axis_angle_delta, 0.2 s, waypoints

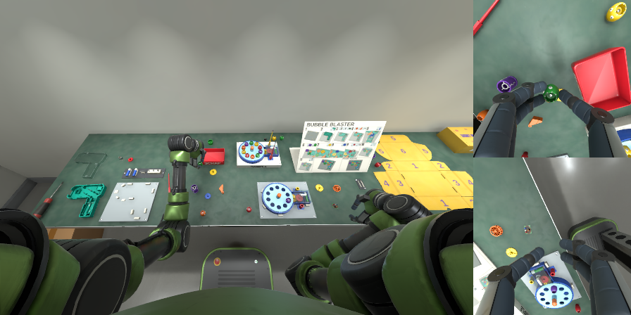R 296 -482 914, 0 0 -100, -94 34 0, 24, tips 0 -21 145, 12 20 146, -12 20 146. L 579 198 851, -3 2 -100, 88 -47 -4, 18, tips 0 18 145, 12 -17 147, -12 -17 146. Base. Head 0 54. Camera 105 -1 1565, 58 0 -81, 0 -100 0

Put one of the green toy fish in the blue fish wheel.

right position: 0.0 0.0 0.0; rotation: 0.43 -0.90 0.05 0.1; gripper: 2.4; thumb: 0.0 -0.1 0.0; index: 0.0 0.0 0.0; middle: 0.0 0.0 0.0
left position: -2.8 -5.9 1.3; rotation: -0.04 0.05 -1.00 11.7; gripper: 0.3; thumb: 0.0 -0.6 -0.2; index: 0.0 0.5 -0.2; middle: 0.0 0.5 -0.2
base: 0.0 0.0 0.0
